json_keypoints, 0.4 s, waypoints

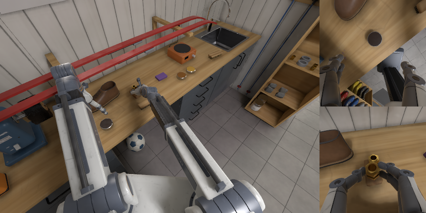R 722 207 83, 65 50 -58, 61 -79 0, 25, tips 0 -22 145, 12 19 146, -12 21 146. L 424 377 215, 0 0 -100, 0 -100 0, 126, tips 0 75 145, 12 -74 147, -12 -74 147. Camera 36 5 791, 61 3 -79, 5 -100 0
{"right": {"points": [644.9, 147.6, 152.3, 708.7, 225.1, 82.7, 736.0, 189.5, 82.6], "thumb": [0.0, -21.7, 145.3], "index": [11.5, 19.3, 146.5], "middle": [-11.5, 21.3, 146.4]}, "left": {"points": [424.0, 376.8, 334.8, 423.9, 303.7, 214.9, 423.8, 449.8, 214.7], "thumb": [0.0, 75.2, 145.4], "index": [11.5, -74.1, 146.5], "middle": [-11.5, -74.1, 146.5]}}

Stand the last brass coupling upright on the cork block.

{"right": {"points": [645.1, 145.5, 151.5, 713.0, 217.4, 81.9, 731.6, 193.4, 81.8], "thumb": [0.0, -10.8, 141.7], "index": [11.5, 11.2, 144.2], "middle": [-11.5, 14.4, 143.9]}, "left": {"points": [424.0, 376.7, 334.8, 423.9, 303.6, 214.8, 423.8, 449.7, 214.8]}}
